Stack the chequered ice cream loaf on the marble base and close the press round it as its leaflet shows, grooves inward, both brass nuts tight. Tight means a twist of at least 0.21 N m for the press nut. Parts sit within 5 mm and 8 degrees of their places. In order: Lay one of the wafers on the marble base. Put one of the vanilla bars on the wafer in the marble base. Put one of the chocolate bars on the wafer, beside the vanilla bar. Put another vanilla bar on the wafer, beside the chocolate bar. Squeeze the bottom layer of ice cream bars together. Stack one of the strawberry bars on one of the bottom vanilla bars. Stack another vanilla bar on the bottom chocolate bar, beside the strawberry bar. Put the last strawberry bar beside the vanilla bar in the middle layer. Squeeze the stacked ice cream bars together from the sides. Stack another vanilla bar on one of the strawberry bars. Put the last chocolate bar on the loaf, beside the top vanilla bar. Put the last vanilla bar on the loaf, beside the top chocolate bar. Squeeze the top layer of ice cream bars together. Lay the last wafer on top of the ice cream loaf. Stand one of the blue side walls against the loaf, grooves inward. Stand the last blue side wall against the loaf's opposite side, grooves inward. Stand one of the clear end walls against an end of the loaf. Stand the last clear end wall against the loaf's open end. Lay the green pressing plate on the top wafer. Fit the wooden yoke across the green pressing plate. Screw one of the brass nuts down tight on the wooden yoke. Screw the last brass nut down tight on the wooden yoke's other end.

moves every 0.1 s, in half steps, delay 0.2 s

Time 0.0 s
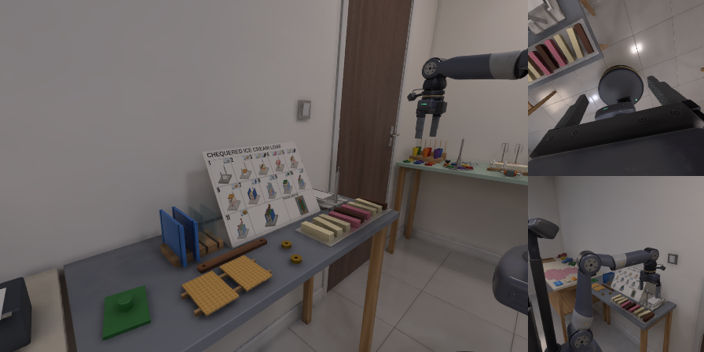C515 R653523479500600501580500559110e690464402

hold
R500494500
R502484500e500484500
R502470498e500466500
R502456498e500458498
R500448498e500460500
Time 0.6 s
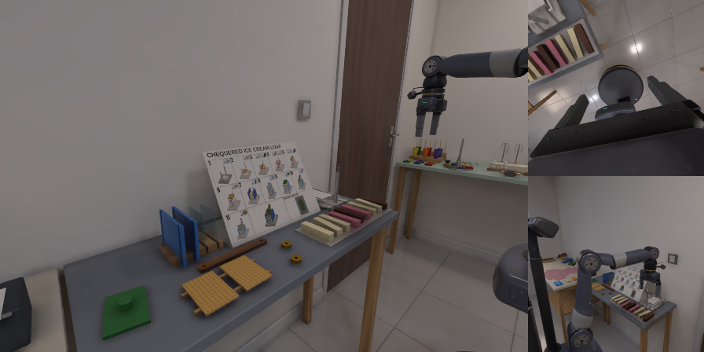C515 R653518479500600500580500559110e690461402

R500452500e500460500
R500456500e500458500
R502456500e500458500
R502460500e500460500
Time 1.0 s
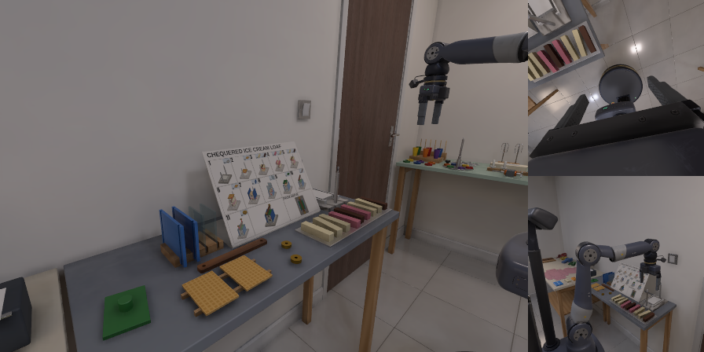C515 R653507479500600500580500559110e690452402

R502460500e500460500
R500460500e500460500
R500458500e500458500
R502466498e500458500
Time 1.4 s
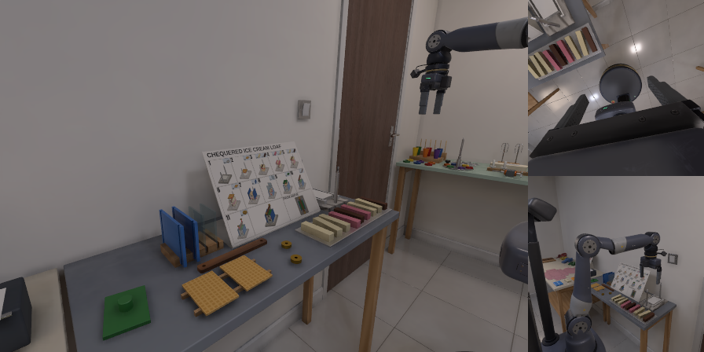C515 R653498479500600501580500559110e690443402

R502480498e500466500
hold
hold
hold
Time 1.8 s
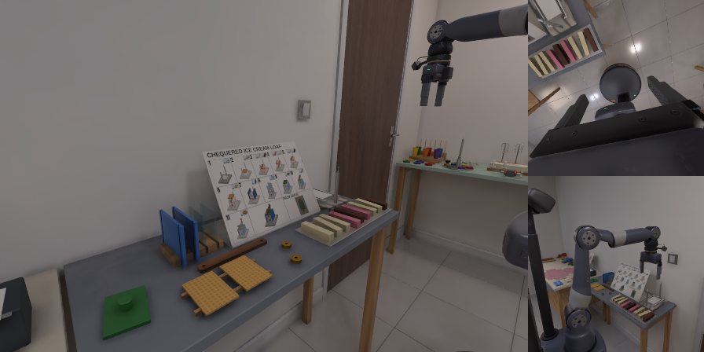C515 R653495479500600501580500559110e690436402

hold
hold
B501501500
B504506500
R500498500 B510513500
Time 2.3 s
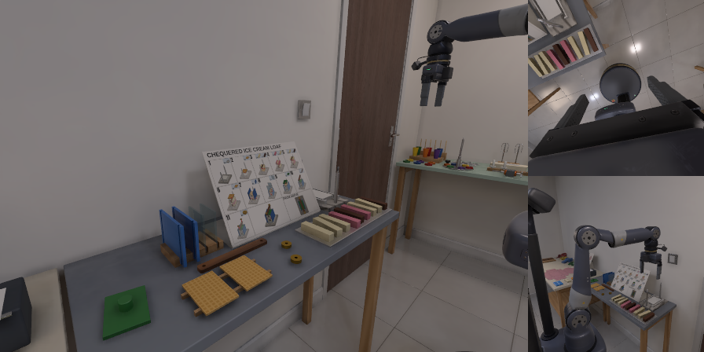C515 R653495479500600500580500559110e689436402

B516521500
B521528500
B526534500
B531539500
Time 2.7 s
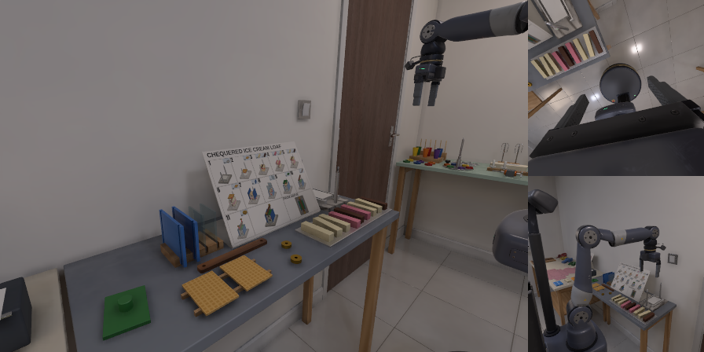C515 R642495479500600500580500559110e679436402

B535545499
B537549499
B539552500
B540553500
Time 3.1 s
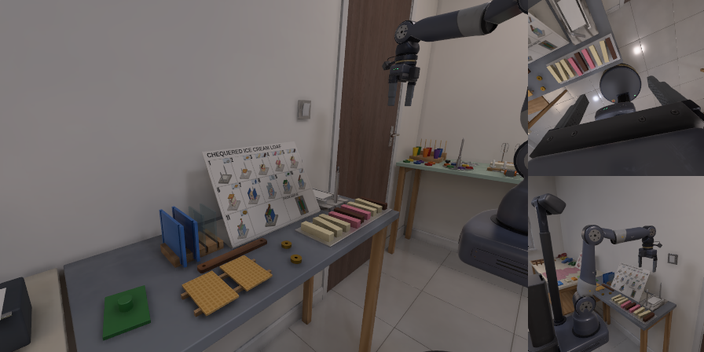C515 R615495480500600501581500559110e655436403

B541554500
B542554500
B540552499
B538549499
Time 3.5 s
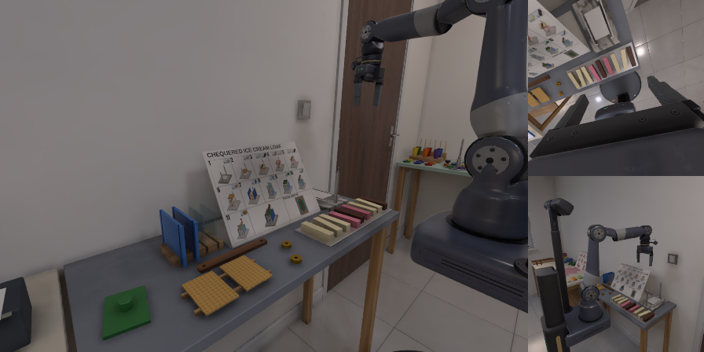C515 R588495480500600501581500559110e625436404

B535546500
B531541500
B528536500
B523530500
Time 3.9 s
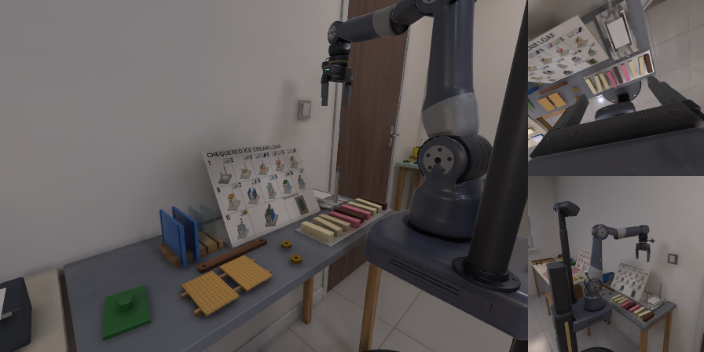C515 R563495481500600501581500559110e599436404

B518523500
B512515500
B506508500
hold
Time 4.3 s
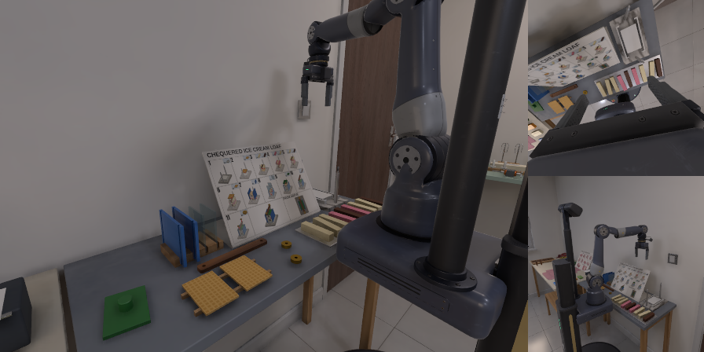C515 R549495481500600501581500559110e586436405

hold
hold
hold
R502502500500500500460
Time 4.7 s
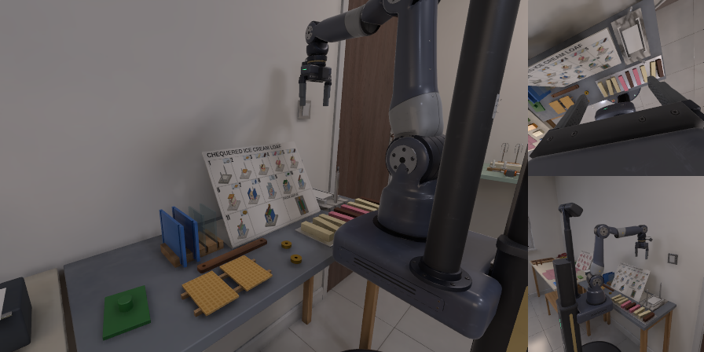C515 R549495481500600501581500559110e586436405

R510514502500500500460
R519530505500498500460
R534558512500496500460
R550584517500496500460
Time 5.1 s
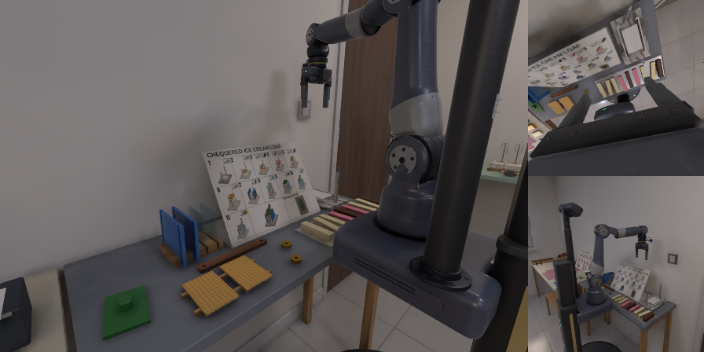C515 R551498482500600500580500560091e586436405

R559600520500496500460
R564606519500494500461
R562606519500494500500
R559602520500496500500
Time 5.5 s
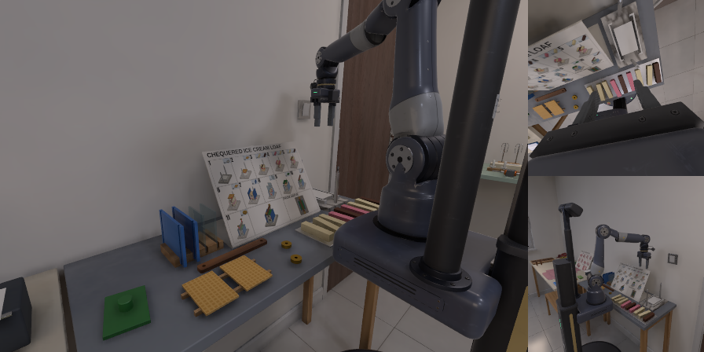C515 R563519486500600500578500563055e587437408

R554590517500496500500
R546576514502496500500
R535560510
R527546509500498498500
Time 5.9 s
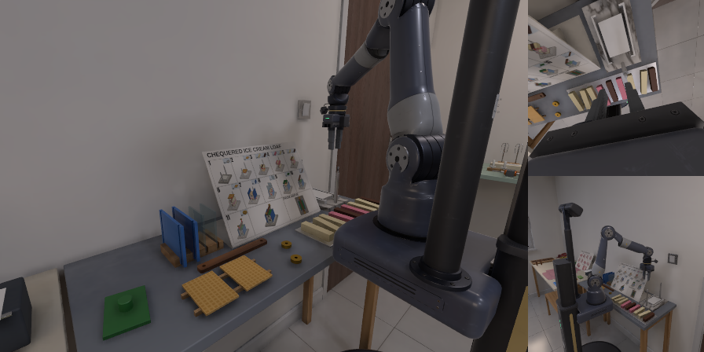C515 R576541490499600500576501565034e588439417

R519530505500498498500
R511516504
R506508501
hold
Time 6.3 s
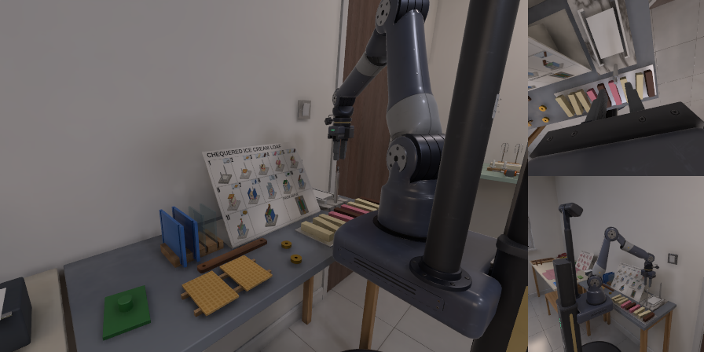C515 R579547492500600500575500566034e589441422

hold
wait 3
R498510500500500500492
R494526501
R494544501
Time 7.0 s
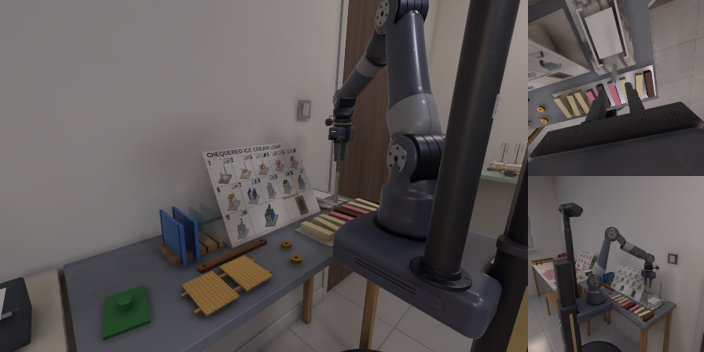C515 R579547492500600500575500566034e589441423

R498558502500498500500
R500562500
R500560498
R500550498
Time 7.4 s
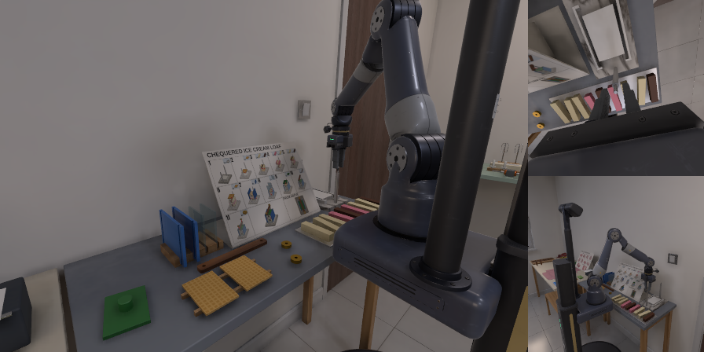C515 R578558492500600500575500567026e587445430

R500540498
R500528498
R500516500500500500474
hold
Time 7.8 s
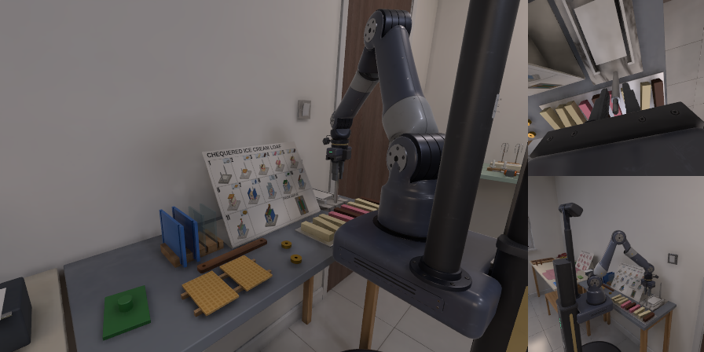C515 R578569492500600500575500567026e586448435

hold
hold
hold
hold
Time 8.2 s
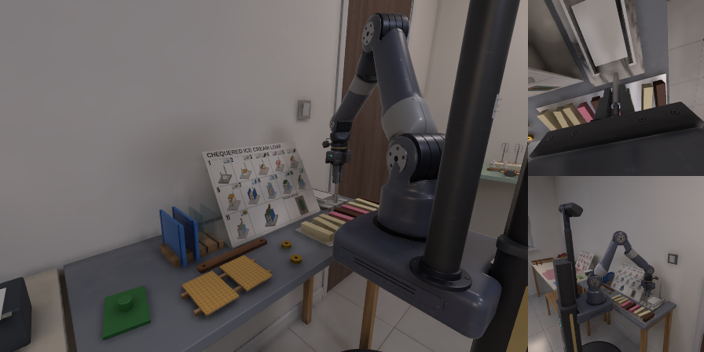C515 R578570492500600500575500567013e586448436

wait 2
R505498495
R510498490
R515498484
R518498481
R516496480
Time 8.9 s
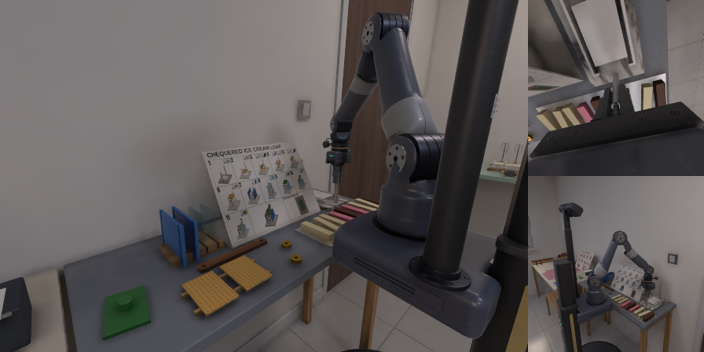C515 R579570491500600500574500567014e587448435

R513496482
R510496490
hold
hold
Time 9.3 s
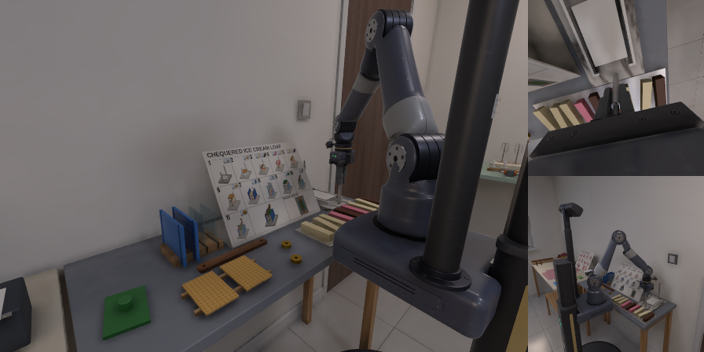C515 R581570489500600500574500567014e588447434

R503496494500500500512
hold
hold
hold
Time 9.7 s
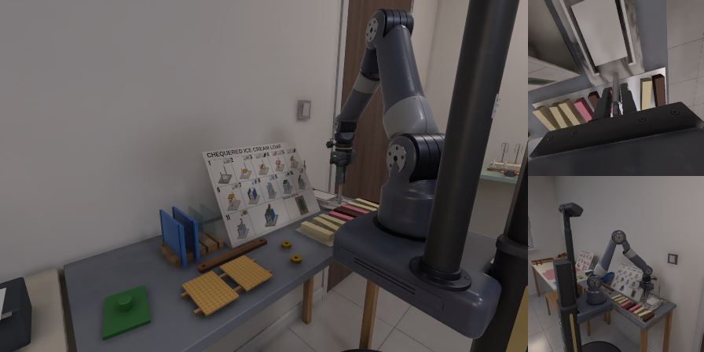C515 R581570488500600500574500567026e588447433

R502500498
R510498488
R521496473
R526496452
R520496430
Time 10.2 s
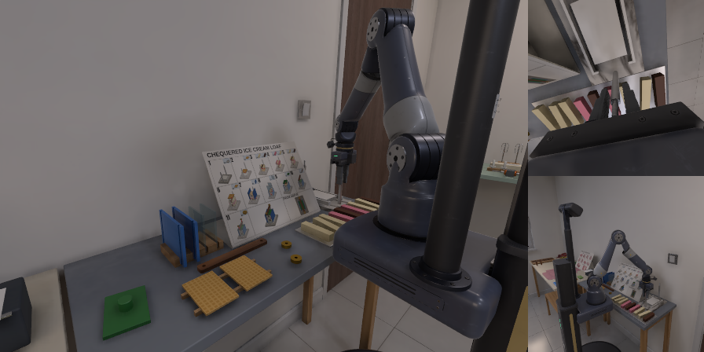C515 R583570486500600500574500567026e589446432

R483500420
R448504414500500500540
R424508410500500500540
R416508411498502500540
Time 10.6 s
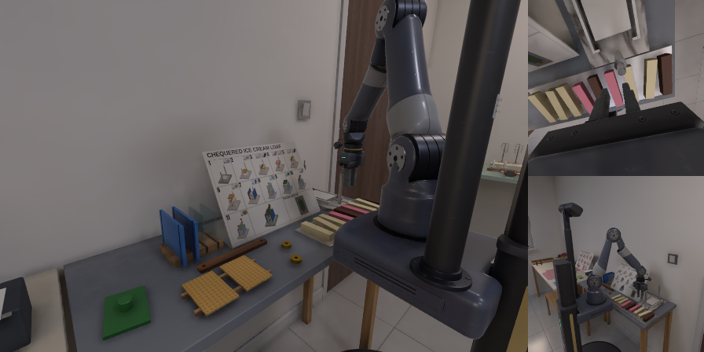C515 R582570471500600500575500567026e588441422

R412508410498500502540
R414508412500500502540
R412510410500500502535
R412510412
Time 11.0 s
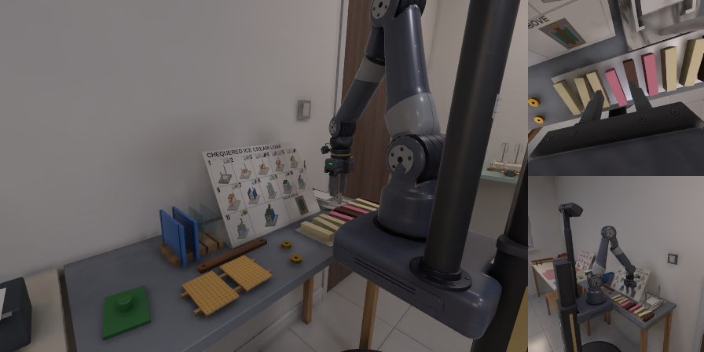C515 R564571452500600500575500566057e580439413

R412510412
R412508412
R412508412
R410510412
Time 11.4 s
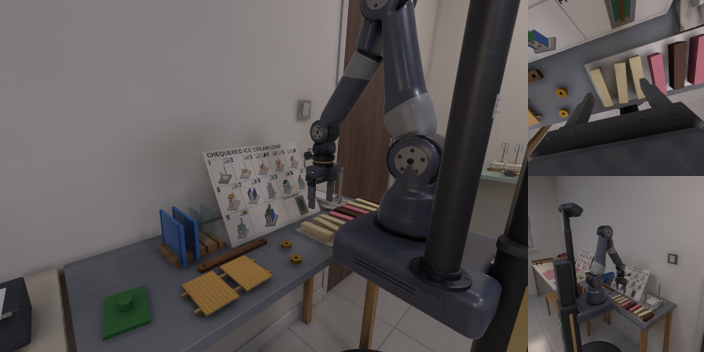C515 R542574430500600501575499566087e571439406

R410510412
R410510412498500500500
R410512412
R412514412
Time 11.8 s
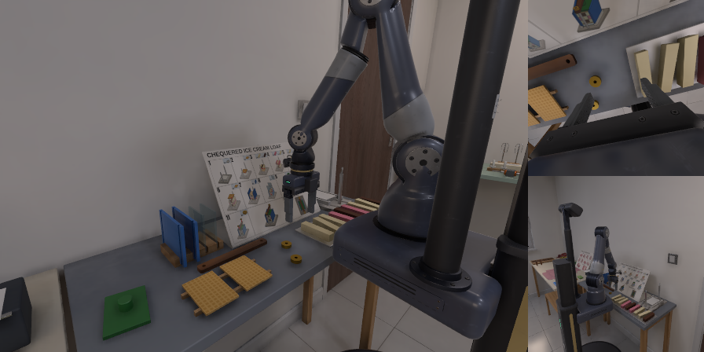C515 R523576411500600501575499566087e559442399

R413518416
R416522423
R426522433
R437520443500500502500
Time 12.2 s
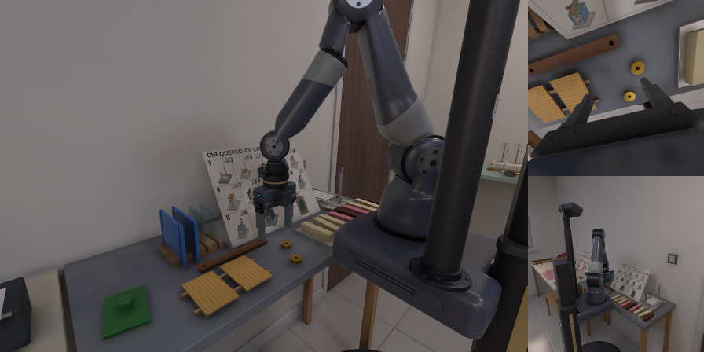C515 R504580392501600500575499566087e546448390

R449518455
R461516465
R475510478
R486506487
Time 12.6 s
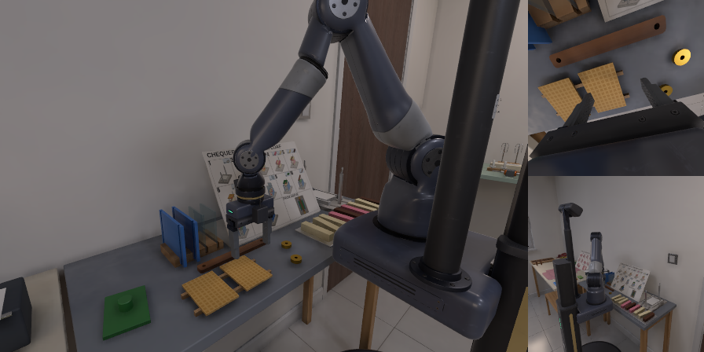C515 R492584382500600501575499566087e537454384

R495502495
hold
hold
hold
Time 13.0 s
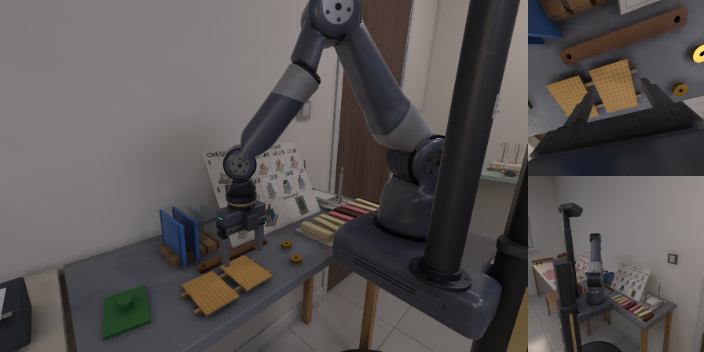C515 R490585380500600500575500566087e536455383

hold
hold
hold
R502498500
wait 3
R500512500500500500497
R498524498500500500496
R498530498
R498530498
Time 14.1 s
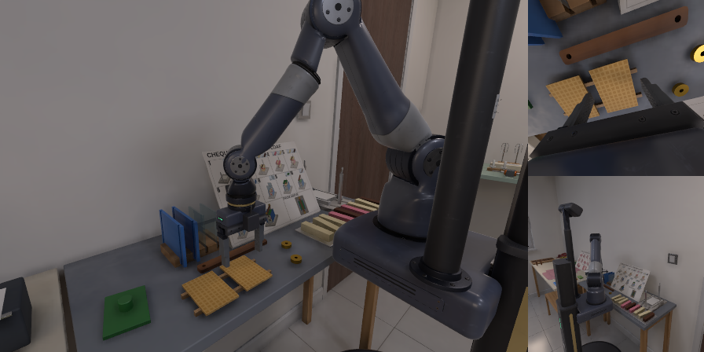C515 R490587380500600500575500566087e534457383

R500524498
R500514498500500502497
R502506500
R502500500500500500497
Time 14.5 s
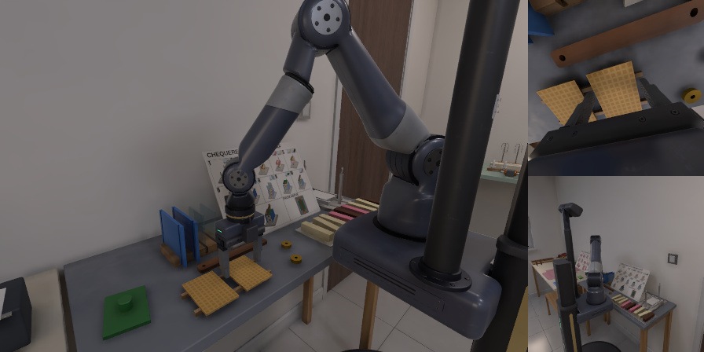C515 R490593379500600500575500566080e530460383

hold
R500498500500500500497
hold
hold
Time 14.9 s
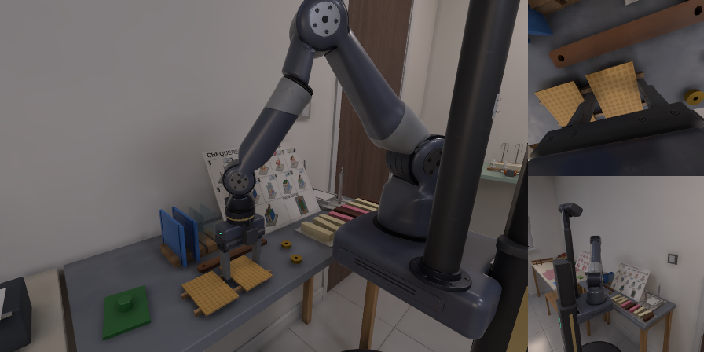C515 R489593379500600500575500566075e530460382

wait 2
R502500500500500500497
R502500500500500500496
R502500500500500500509
hold
R502500500500500500497
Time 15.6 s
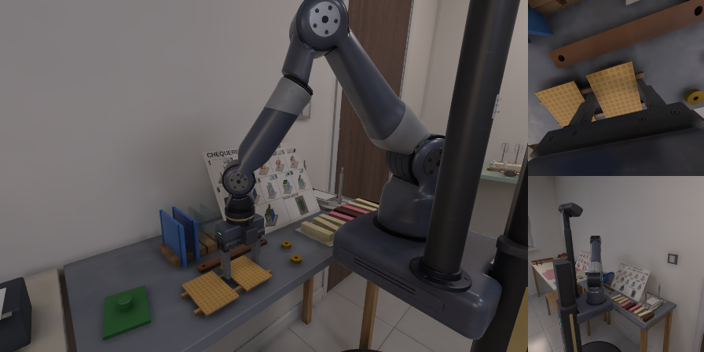C515 R489593379500600500575500566074e530460382

R502500500500500500509
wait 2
R504486503
R507472507
R520464528
R534460552
R548454577
R558448591
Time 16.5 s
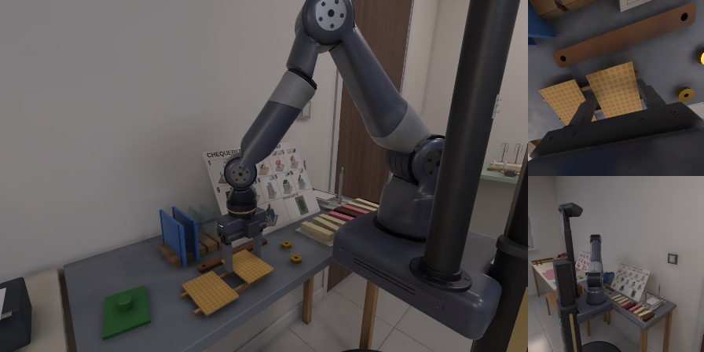C515 R493586385500600500575500566074e536455386

R562446598500500500500
R564444600
R564444600
R562446598
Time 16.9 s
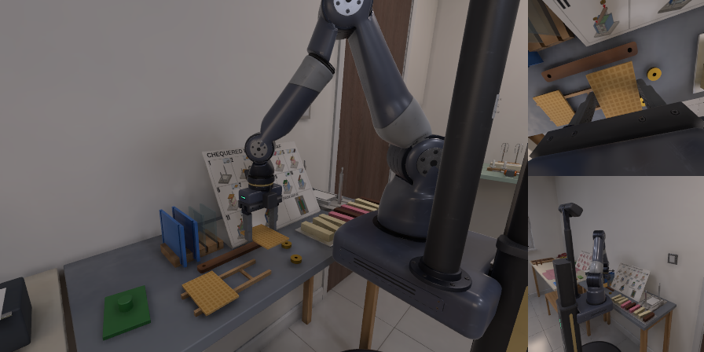C515 R506575406499600500575501566074e552445397

R560446598
R562446598500500498500
R562446598
R562444602
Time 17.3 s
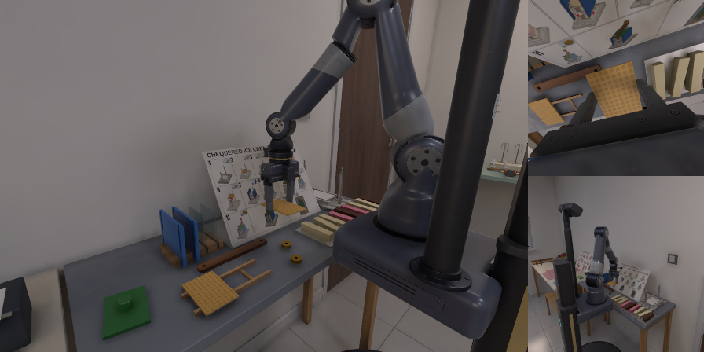C515 R518564425499600500575501566074e568439402

R562446602
R564450602
R564456602
R565460604
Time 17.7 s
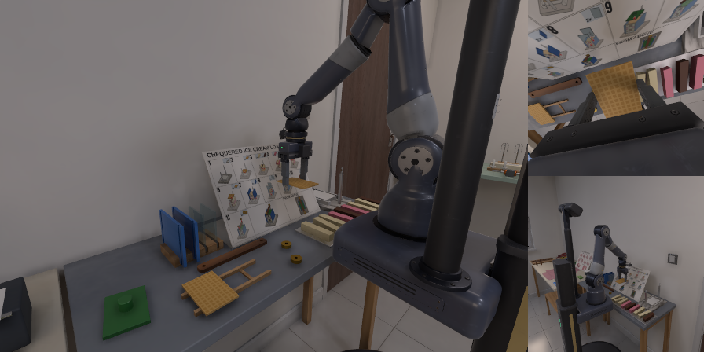C515 R531553446499600499575501566074e578437404

R567466609
R565472608
R567480609
R568488611
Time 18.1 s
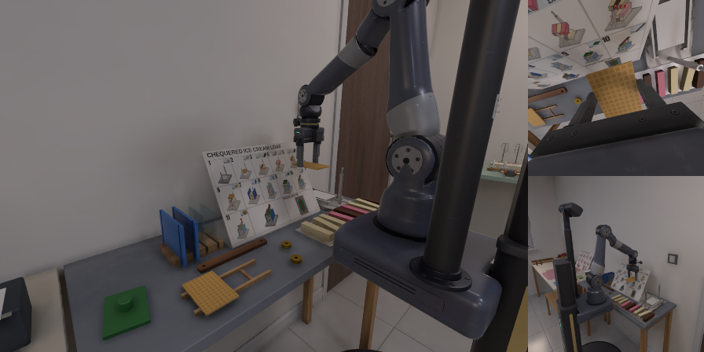C515 R546545469500600499575501566074e581438411

R567500609500500500500
R567516609
R560546600
R552572586
